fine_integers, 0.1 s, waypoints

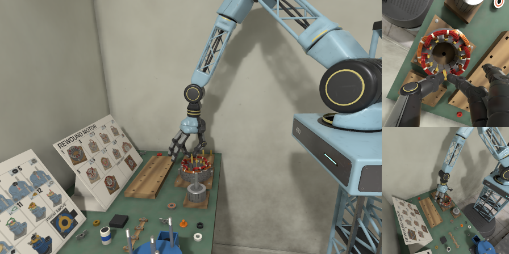R 542 -306 868, 8 4 -100, 90 43 9, 3, tips 0 -14 175, 30 95 176, 0 12 178, -30 94 176. Base. Camera 438 639 1292, 10 -95 -30, -99 -10 -4
54180,-30550,86828,16463,26190,1216,295,0,-1391,17515,3034,9493,17649,0,1234,17757,-3034,9434,17586,0,0,0

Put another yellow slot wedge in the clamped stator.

54170,-30622,86736,16408,26117,1199,175,0,-1479,17512,3034,9498,17645,0,1228,17779,-3034,9444,17577,0,-2,0
